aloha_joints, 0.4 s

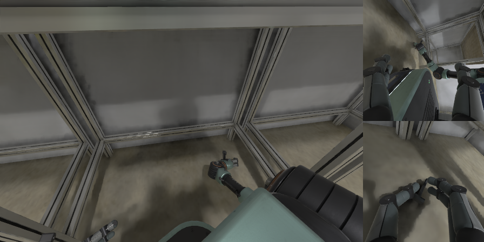R joints -9 24 77 -40 -68 161, 363 -610 27, 12 -86 -49, -81 -37 46, 16, tips 0 -17 145, 12 16 147, -12 16 147. L joints -23 25 136 91 -69 96, 316 63 316, 16 -96 -24, -30 -28 91, 126, tips 0 75 145, 12 -74 147, -12 -74 147. Torso joints 26. Base. Head -34 40. Camera 121 -48 798, 63 -43 -64, -56 -83 0
[-0.404, 0.442, 2.367, 1.589, -1.205, 1.682, 1.00, 0.000, 0.075, 0.145, 0.012, -0.074, 0.147, -0.012, -0.074, 0.147, -0.159, 0.417, 1.342, -0.698, -1.195, 2.809, 0.12, 0.000, -0.017, 0.145, 0.012, 0.016, 0.147, -0.012, 0.016, 0.147, 0.026, 0.000, 0.000, 0.000, -0.600, 0.700]

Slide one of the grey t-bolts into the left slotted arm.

[-0.404, 0.441, 2.367, 1.588, -1.206, 1.682, 1.00, 0.000, 0.075, 0.145, 0.012, -0.074, 0.147, -0.012, -0.074, 0.147, -0.145, 0.406, 1.304, -0.715, -1.174, 2.825, 0.12, 0.000, -0.017, 0.145, 0.012, 0.016, 0.147, -0.012, 0.016, 0.147, 0.026, 0.000, 0.000, 0.000, -0.599, 0.700]
